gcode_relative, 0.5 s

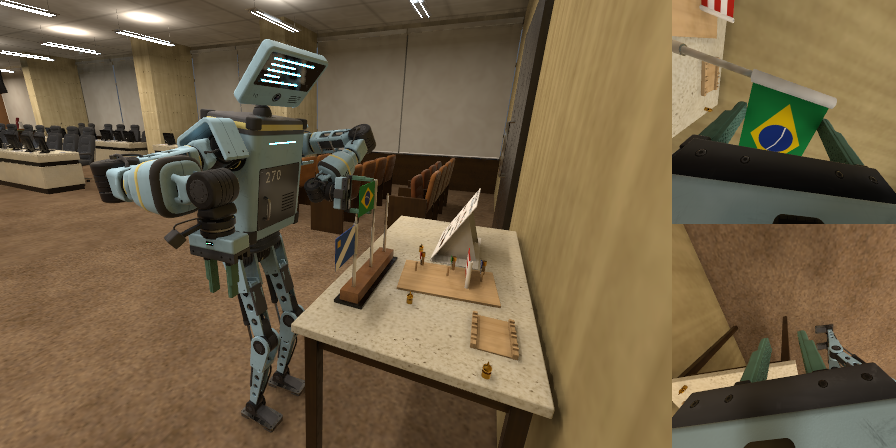R 356 -599 239, 0 0 -100, -100 -4 0, 38. L 456 -16 329, 100 1 1, -1 12 99, 99. Base. Camera 810 -1026 568, -41 86 -31, 90 43 2

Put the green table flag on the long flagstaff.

T2 G91 G1 X0.3 Y-0.3 Z-51.6 A-0.2 B0.4 C0.0 S94.0
